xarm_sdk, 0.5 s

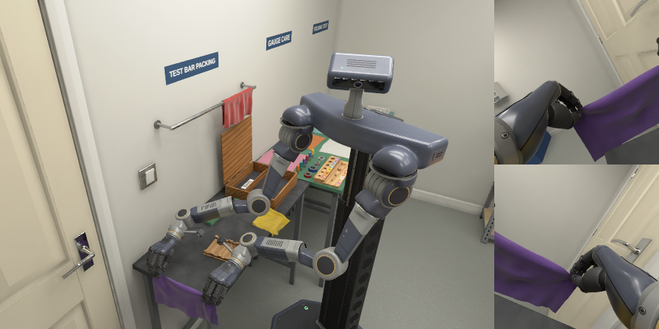R 665 -229 881, 46 39 -80, 72 37 59, 0, tips 13 45 123, 21 57 126, 4 57 125, -12 51 121, -27 53 110. L 567 -38 880, 58 14 -80, -72 -36 -59, 0, tips 15 -44 123, 21 -56 125, 4 -55 124, -12 -50 120, -27 -53 109. Base. Camera 897 695 1831, -48 -73 -48, -84 54 1
right.set_servo_cartesian([665.2, -229.2, 880.8, 143.3, -6.3, 121.7])
right.set_gripper_position(0)
right.move_thumb(13.5, 45.0, 122.9)
right.move_index(21.5, 56.6, 125.6)
right.move_middle(4.1, 57.3, 124.7)
right.move_ring(-11.8, 50.9, 120.6)
right.move_little(-27.5, 53.3, 109.6)
left.set_servo_cartesian([566.9, -38.2, 880.3, -143.5, -6.3, -67.9])
left.set_gripper_position(0)
left.move_thumb(14.9, -43.8, 122.8)
left.move_index(20.8, -56.1, 125.4)
left.move_middle(4.0, -55.4, 124.4)
left.move_ring(-12.4, -50.0, 120.4)
left.move_little(-27.5, -52.8, 109.3)
base.move(0.0, 0.0, 0.0)

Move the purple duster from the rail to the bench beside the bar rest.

right.set_servo_cartesian([651.3, -238.0, 848.3, 141.6, -6.4, 121.9])
right.set_gripper_position(4)
right.move_thumb(17.2, 59.9, 116.8)
right.move_index(20.2, 44.5, 120.7)
right.move_middle(4.5, 54.1, 122.8)
right.move_ring(-12.3, 51.3, 121.1)
right.move_little(-27.3, 53.7, 109.6)
left.set_servo_cartesian([552.6, -46.9, 848.2, -142.1, -6.5, -68.1])
left.move_thumb(17.1, -58.0, 116.8)
left.move_index(20.1, -45.5, 121.2)
left.move_middle(4.3, -51.5, 122.6)
left.move_little(-27.5, -52.7, 109.3)
base.move(0.1, 0.0, 0.0)
